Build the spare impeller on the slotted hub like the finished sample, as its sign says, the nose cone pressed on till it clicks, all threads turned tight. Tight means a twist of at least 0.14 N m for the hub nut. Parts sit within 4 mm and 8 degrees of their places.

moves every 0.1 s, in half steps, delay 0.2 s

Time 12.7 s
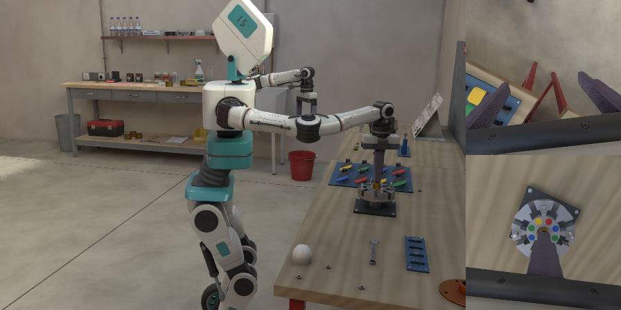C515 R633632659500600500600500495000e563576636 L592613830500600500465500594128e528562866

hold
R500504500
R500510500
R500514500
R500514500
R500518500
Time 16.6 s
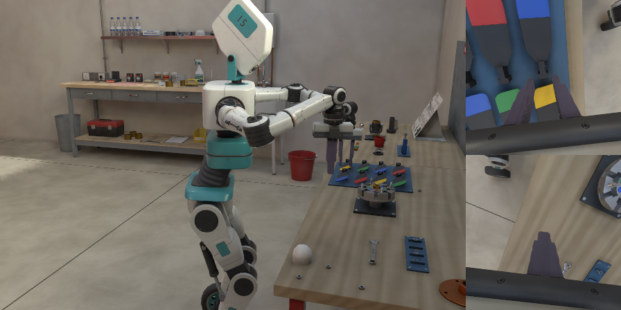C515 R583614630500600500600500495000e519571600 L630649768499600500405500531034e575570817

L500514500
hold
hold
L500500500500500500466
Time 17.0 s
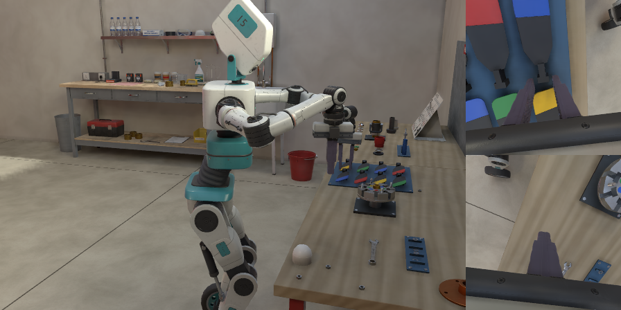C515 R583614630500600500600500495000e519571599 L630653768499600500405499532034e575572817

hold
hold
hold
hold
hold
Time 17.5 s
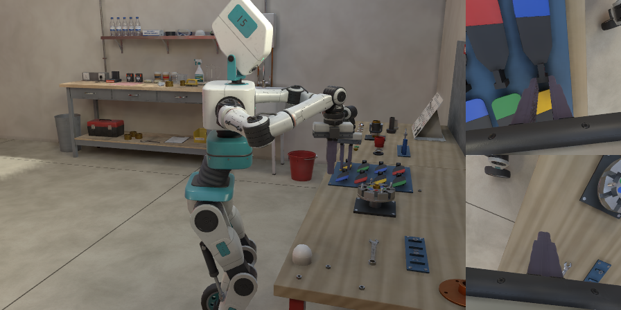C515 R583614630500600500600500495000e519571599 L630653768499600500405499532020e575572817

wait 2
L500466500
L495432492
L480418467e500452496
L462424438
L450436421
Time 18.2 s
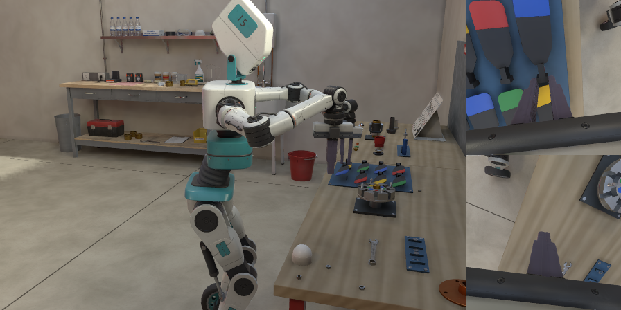C515 R583614630500600500600500495000e519571600 L629644766500600499405500532020e575569817

L444448412
L444454408
L442458408
L442460408
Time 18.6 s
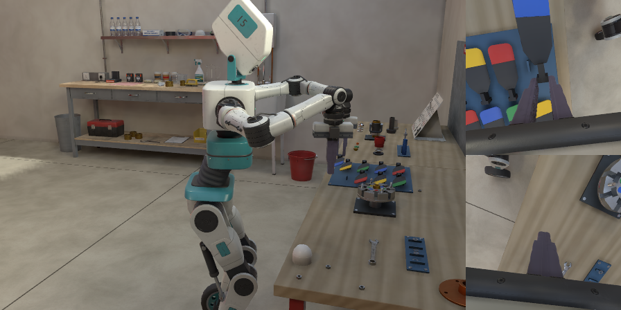C515 R583614630500600500600500495000e519571600 L618630749500600500405500532020e575560812

L444462412
L455466429
L468478450
L484488473
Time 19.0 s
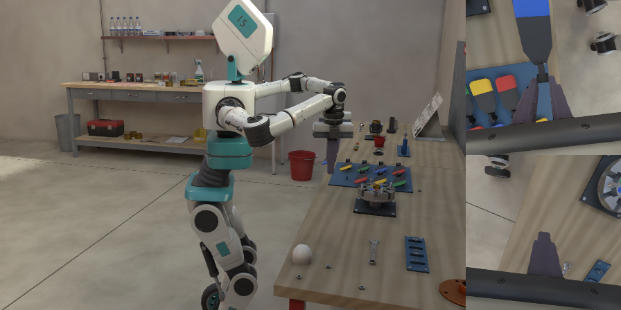C515 R583614630500600500600500495000e519571600 L605621729500600500405500532020e576555800

hold
hold
hold
hold
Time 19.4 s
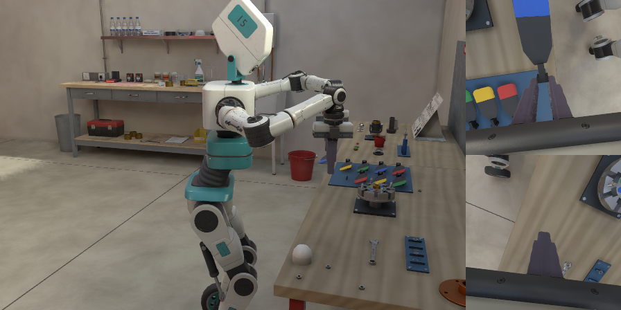C515 R583614630500600500600500495000e519571600 L602619724499600500405499532020e576553795

B500500499
B502500491
B504500475
R500500498 L500500498 B507500458
L500500496 B509499445
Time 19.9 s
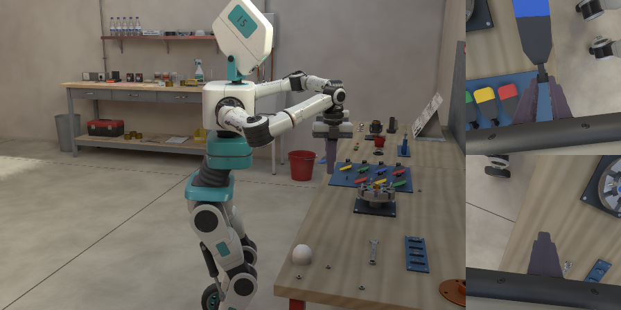C515 R582614630500600500600500494000e518571599 L603619723499600500406500533020e577553794

R498500498 B510499437
L500500498 B511499435
B510500438
B509500446
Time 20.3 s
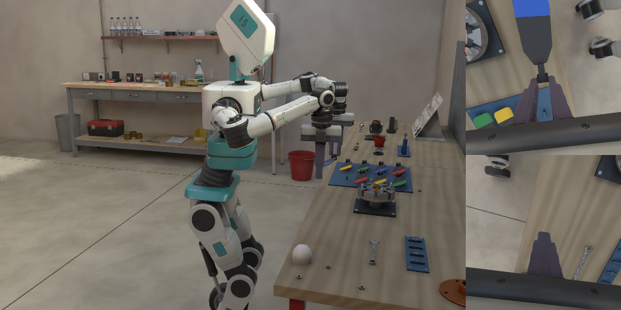C515 R568614615500600500598500478000e499571595 L603619704499600500412499547020e589553778

B507500458
B504500474
R502500502 L500500502 B503500490
L500500504 B510500497
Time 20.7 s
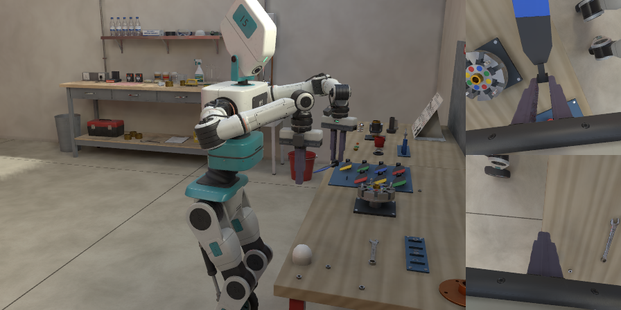C515 R551614602500600500593500462000e480571594 L600619685499600500421499561020e599553760

B524500495
B540499490
B551499487
B556499485
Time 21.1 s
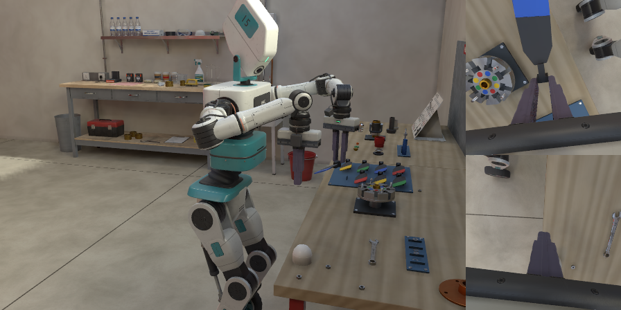C515 R552614600500600500592500460000e481571593 L603619681500600500423500563020e604553756

B555500485
B550500486
B541499489
B528499492
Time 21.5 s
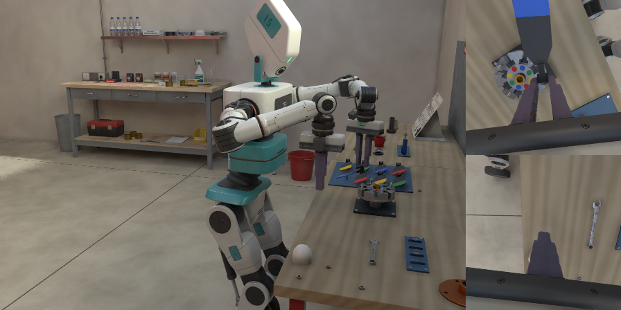C515 R568614587500600500590500456000e497571584 L623619666499600500425499566020e627553741

B512500496
hold
hold
L500498500
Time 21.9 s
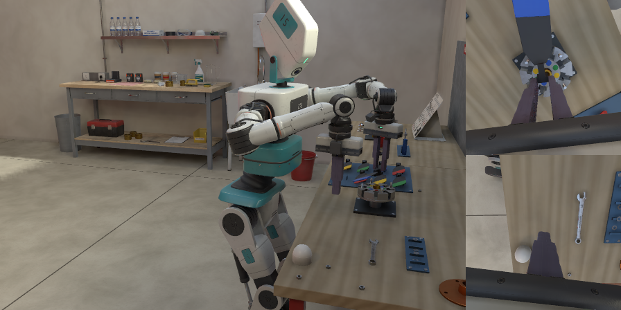C515 R577615580499600500589501454000e505571579 L634620657499600500427499568020e639553732

hold
hold
hold
hold
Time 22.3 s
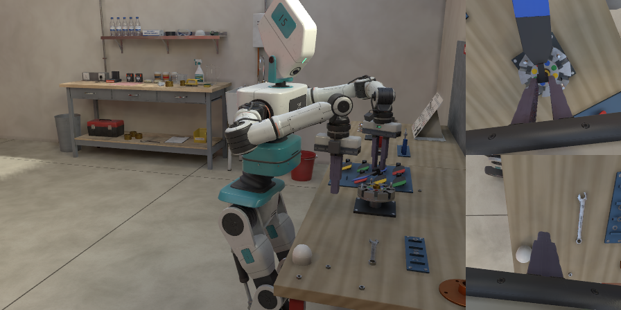C515 R576614581500600500589500454000e505571579 L633619658499600500427499568020e638553733

L477522492500534500500
L455546487500564498500
L463554491500552498500
L484550495498524500500
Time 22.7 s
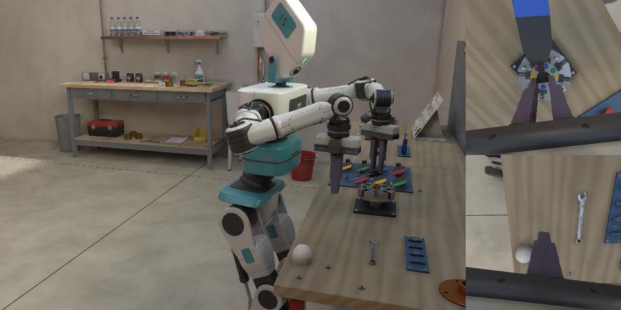C515 R576614581500600500589500454000e505571579 L630623657499600500440499580020e638554732

L496530498498508502500
hold
hold
L500500500
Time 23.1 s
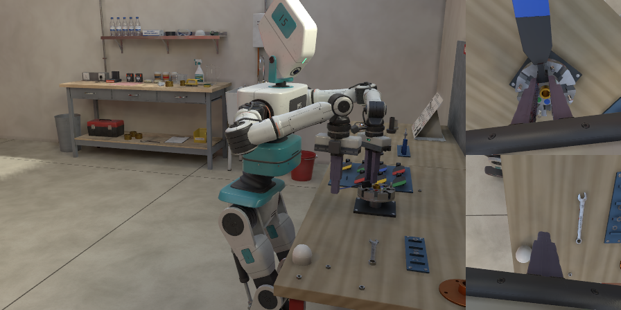C515 R576614581500600500589500454000e505571579 L626631656500600500456500590020e638560730

L500502500
L498510498
L496516498500498500500
hold
hold
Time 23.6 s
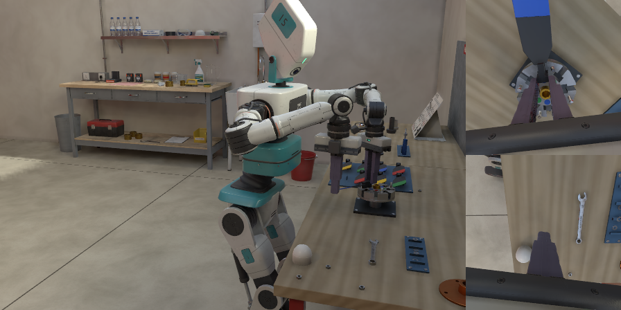C515 R576614581500600500589500454000e505571579 L626632656500600500455500589020e638560730

L500500500500500500500
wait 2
L500504498
L498508498
L498512500
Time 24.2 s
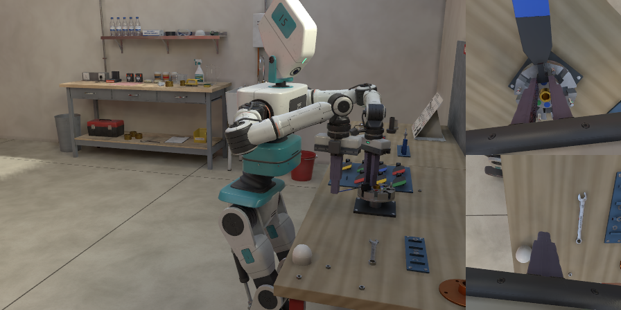C515 R576614581500600500589500454000e505571579 L625634656500600500455500589020e638561730

L500512500
L500516500
L500512500
L500510500
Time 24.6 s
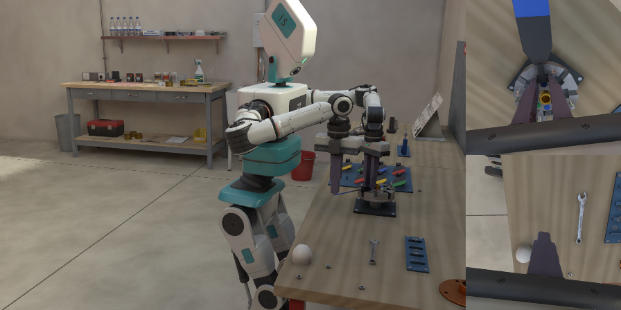C515 R576614581500600500589500454000e505571579 L625636656500600500455500589020e638562729

L500508500
hold
hold
L500498500500500500510
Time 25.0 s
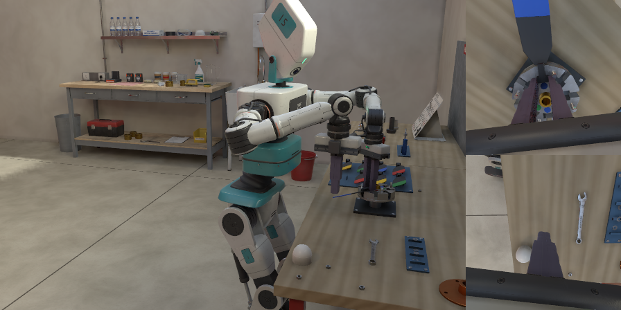C515 R576614581500600500589500454000e505571579 L625638656500600500455500589020e639563729

L500500498500500500507
L500500498
hold
hold
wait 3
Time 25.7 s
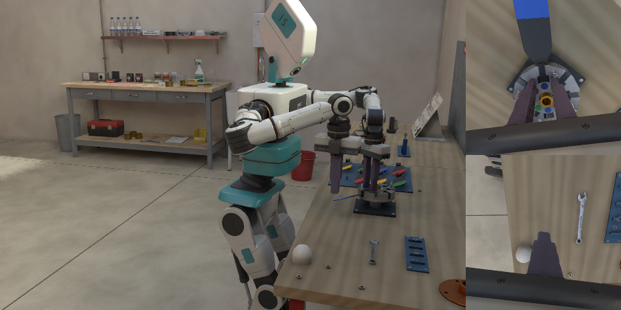C515 R576614581500600500589500454000e505571579 L625638655500600500455500589027e638563729

L500470504
L503442514500498500507
L512450553500488500500
L521474595500480500500
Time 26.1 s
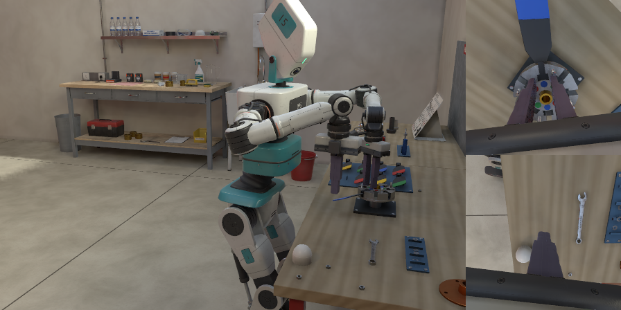C515 R576614581500600500589500454000e505571579 L625634656500600500455500589027e638562730

L524494617500476500500
L524506621502474502500
L524512621502474502500e512496617
L527514622502476500500
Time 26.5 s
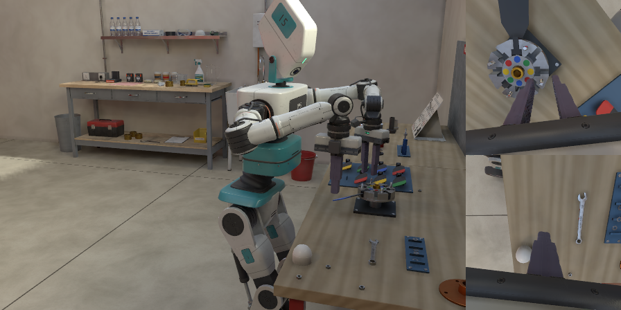C515 R576614581500600500589500454000e505571579 L630629676500600499442501581034e644558747

L527514622502476500500
L524514621502474502500
L524514621502474502500
L524514621502476500500
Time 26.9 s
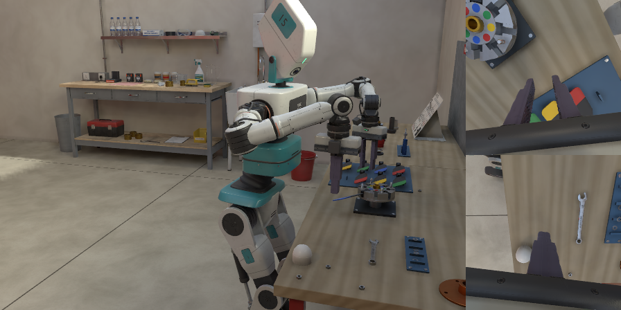C515 R576614581500600500589500454000e505571579 L636632703501600499427501569034e645558774

L524514621502476500500
L524512621502474502500
L526512620502474500500
L526516618502476500500
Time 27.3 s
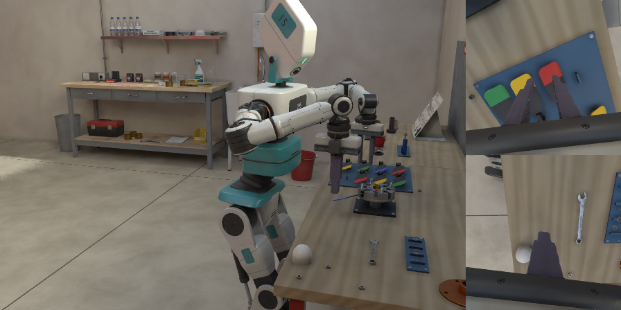C515 R576614581500600500589500454000e505571579 L641634729500600499415501553034e637563801

L524524615502476500500
L521534605502478500500
L515548571502486500500
L508552534502492500500
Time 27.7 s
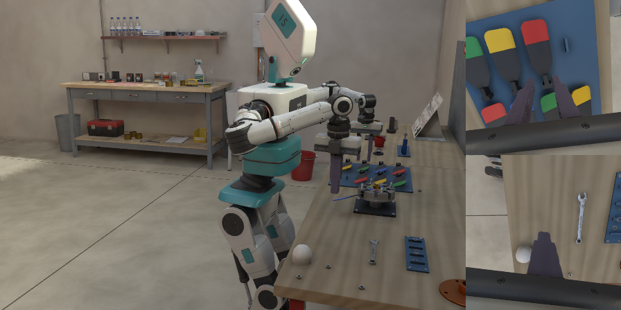C515 R576614581500600500589500454000e505571579 L647639755500600499407500537034e620568823

L503534510
hold
L500500500
hold
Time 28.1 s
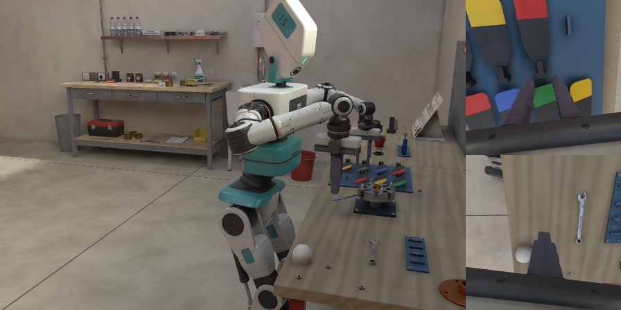C515 R576614581500600500589500454000e505571579 L649647762500600500405500532034e613571828

L502502500
L502512498
L504522498
L502526500
L500524500
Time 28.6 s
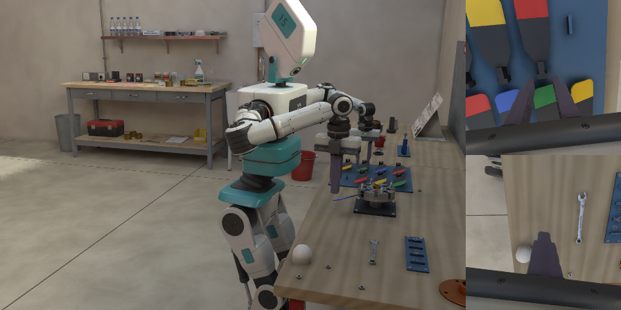C515 R576614581500600500589500454000e505571579 L649649762500600500405500532034e614571827

L500514500
hold
L500500500500502500500
L500500500500502500466
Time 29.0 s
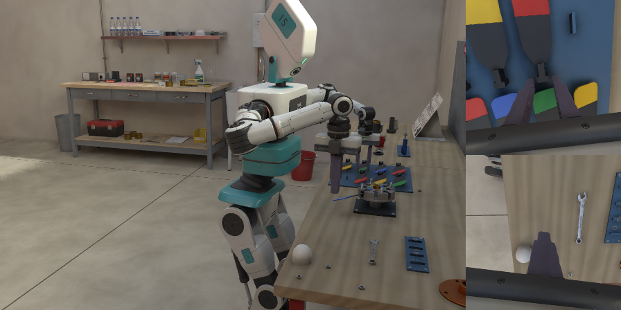C515 R576614581500600500589500454000e505571579 L649653762500600500405500532034e614571827

hold
hold
hold
hold
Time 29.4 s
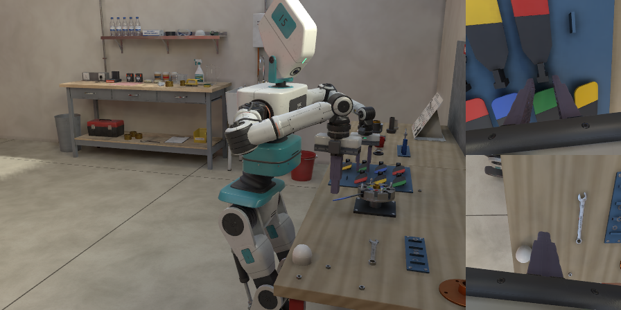C515 R576614581500600500589500454000e505571579 L649653762500600500405500532023e614571827

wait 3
L500470500
L500438498
L499414490
L496404476
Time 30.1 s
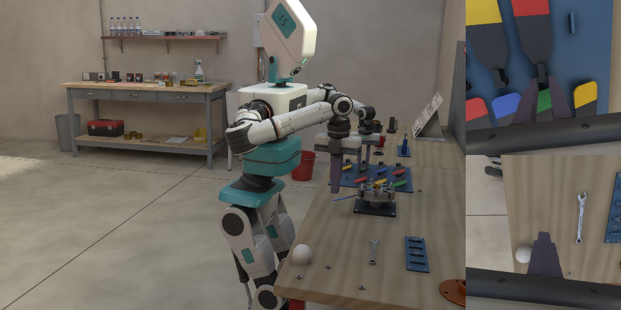C515 R576614581500600500589500454000e505571579 L649651762500600500405500532020e614571827

L490414449e536474471
L487436423e557464452
L485462405
L485482395
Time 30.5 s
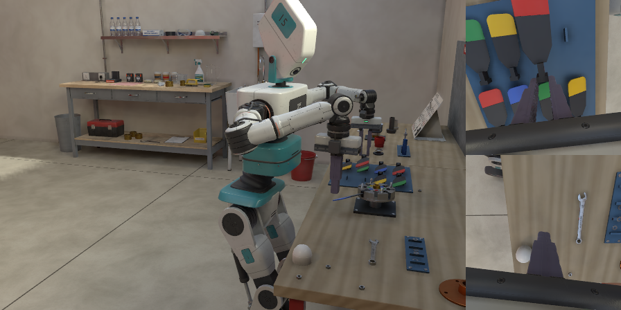C515 R576614581500600500589500454000e505571579 L648632756500600500405500532020e617568824

L483492393
L483496393
L482498391e550474408
L482498391
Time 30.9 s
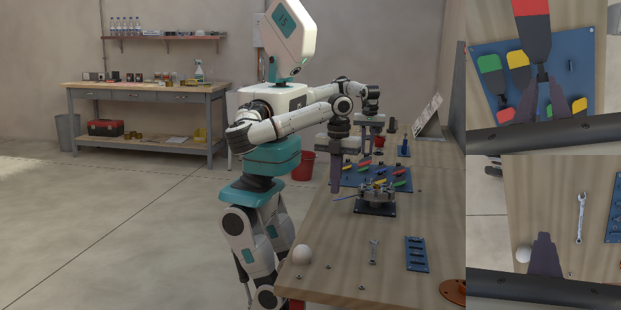C515 R576614581500600500589500454000e505571579 L644626734500600501405500532020e633561807

L482496391
L482496391
L483496393
L483498393
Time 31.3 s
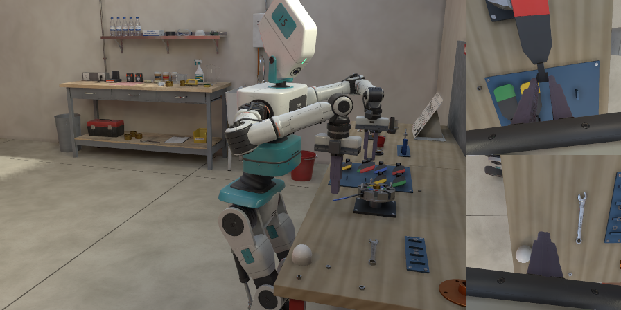C515 R576614581500600500589500454000e505571579 L640625710500600501405500532020e643556784

L483498393
L483496393
L483496393498498498500e485490399
L485498393
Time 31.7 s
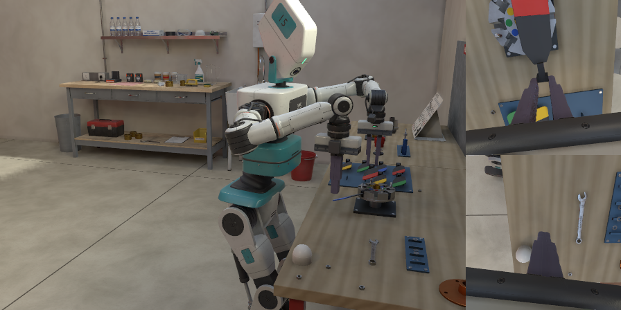C515 R576614581500600500589500454000e505571579 L636625686500600501405499532020e645555760

L485502393
L485512399
L491528428
L497540462
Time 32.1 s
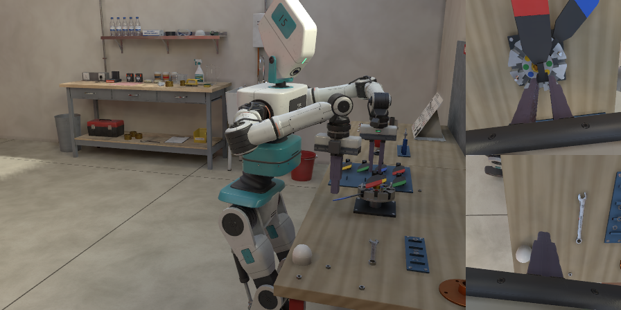C515 R576614581500600500589500454000e505571579 L632625662500600501405500531020e640555736

L501530486
hold
hold
hold
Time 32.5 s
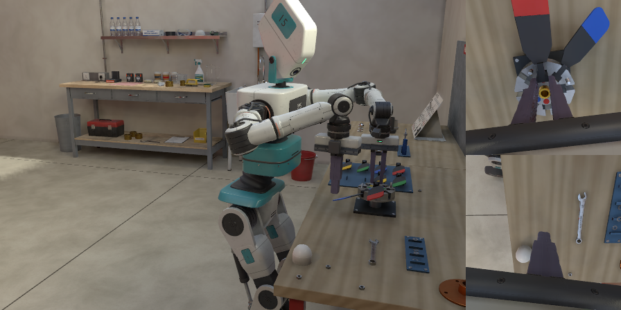C515 R576614581500600500589500454000e505571579 L630631652500600501405500531020e636559726

hold
hold
L502510498
L502518498
L502512498498502500500
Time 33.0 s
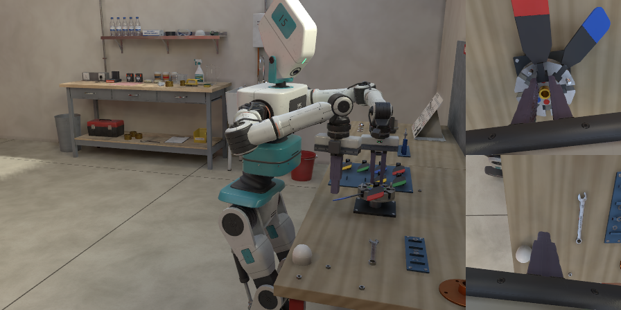C515 R576614581500600500589500454000e505571579 L630631652501600500405500531020e636559726

L502502500
hold
hold
hold
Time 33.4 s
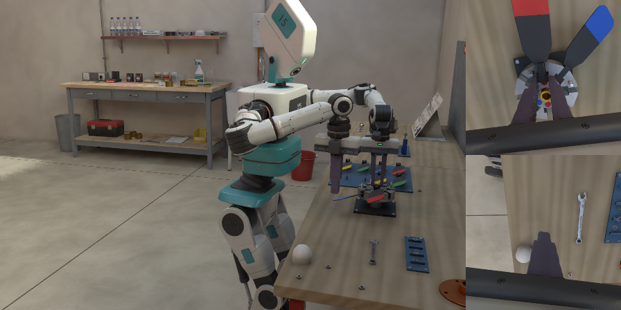C515 R576614581500600500589500454000e505571579 L631634652501600500405501532020e637560726

L498504500
L498510500
L500512500
L500512498
L500512498
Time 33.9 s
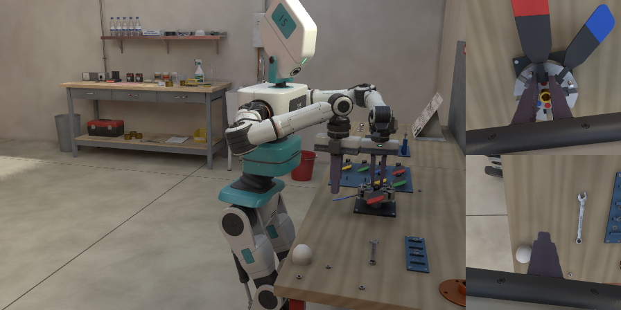C515 R576614581500600500589500454000e505571579 L631635652501600500405501532020e637561726

L500510500
L498510500
L498508500
hold
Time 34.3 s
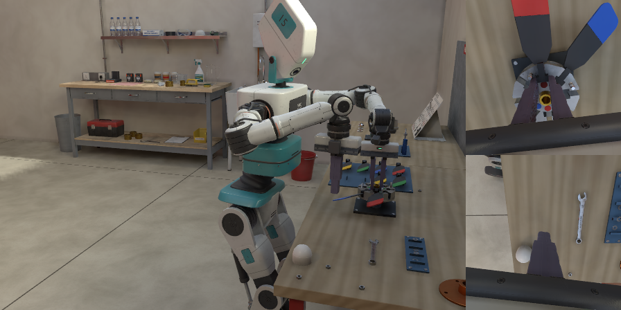C515 R576614581500600500589500454000e505571579 L630637652500600500405501532020e637562726

L500500498500500502500
hold
hold
L500500500500500500510
